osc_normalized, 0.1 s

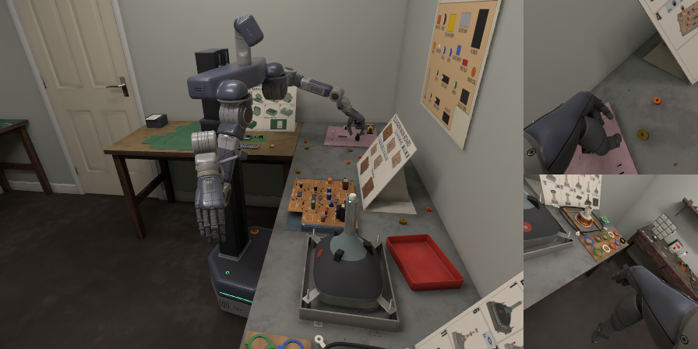R 201 -601 919, 0 0 -100, 50 -86 0, 96, tips 15 -12 123, 21 106 124, 4 106 125, -13 107 122, -28 104 102. L 449 461 836, -1 -1 -100, -100 -9 1, 18, tips 15 -24 124, 15 -70 125, 7 -44 74, -10 -40 66, -21 -39 59. Base. Camera 607 -1210 1443, -36 81 -46, 93 37 -6

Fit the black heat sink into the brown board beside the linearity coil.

[0.000, 0.000, 0.000, 0.000, 0.000, 0.000, -1.00, 0.000, 0.000, 0.000, 0.000, 0.000, 0.000, 0.000, 0.000, 0.000, 0.000, 0.000, 0.000, 0.000, 0.000, 0.000, 0.003, 0.148, -0.024, 0.000, 0.000, 0.000, 0.62, 0.000, 0.000, 0.000, 0.000, 0.000, 0.000, 0.000, 0.000, 0.000, 0.000, 0.000, 0.000, 0.000, 0.000, 0.000, 0.000, 0.000, 0.000]
